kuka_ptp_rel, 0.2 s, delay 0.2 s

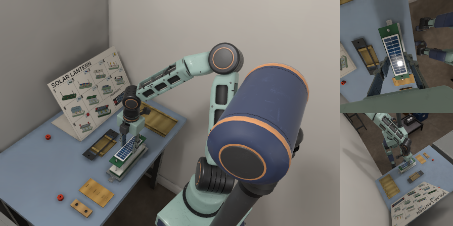R joints 51 35 64 125 -44 47 -61, 412 14 121, 1 0 -100, -98 -22 -1, 47. Torso joints 360. Base. Camera -92 490 1025, 41 -59 -70, -72 -68 15

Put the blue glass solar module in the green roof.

PTP_REL {A1 -0.34, A2 0.26, A3 -0.49, A4 0.06, A5 -0.41, A6 -0.31, A7 0.26}
GRIP(41.0)
